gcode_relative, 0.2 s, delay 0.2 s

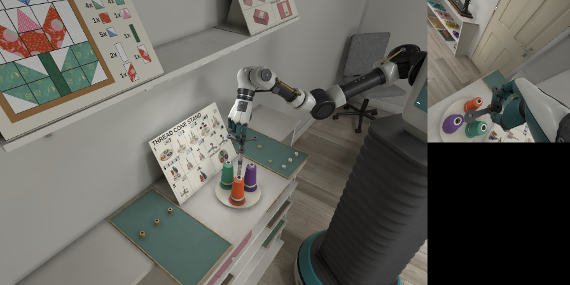R 623 -251 307, 0 0 -100, 62 78 0, 20, tips 14 28 125, 24 63 125, 6 64 125, -10 40 61, -21 39 55. Base. Camera 1026 529 941, -28 -75 -61, -94 34 1

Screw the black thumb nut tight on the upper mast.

G91 G1 X-0.4 Y0.0 Z0.0 A0.1 B0.1 C-21.7 S5.4
M100 (thumb) 1.1 -0.2 -0.1
M100 (little) -0.4 0.8 -1.2
